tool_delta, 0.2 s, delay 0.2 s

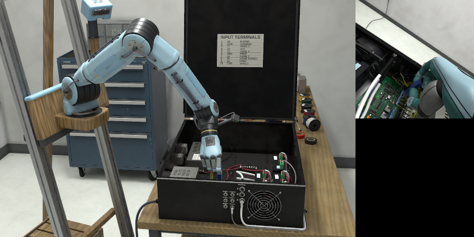R 127 747 1493, 17 98 -6, -10 -4 -99, 3, tips 17 33 106, 18 58 108, 6 45 65, -10 43 58, -22 41 53. Camera 1633, -1 34 94, 100 3 0

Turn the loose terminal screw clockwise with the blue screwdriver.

R501495501485496588497t500503499i501495498m500500500r500500500l500500500
